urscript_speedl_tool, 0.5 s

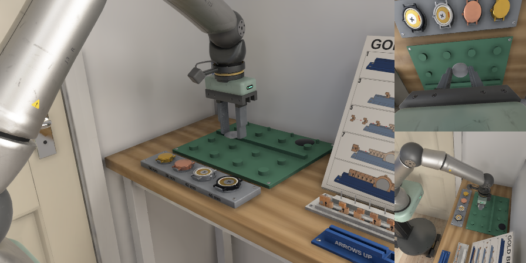R 50 341 893, 1 100 0, -67 0 74, 40. Camera 404, -3 35 94, 100 9 0

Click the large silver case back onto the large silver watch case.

speedl(in_tool([0.202, -0.045, 0.027, 0.00, 0.00, 0.00]), a=5)
rq_move(170)
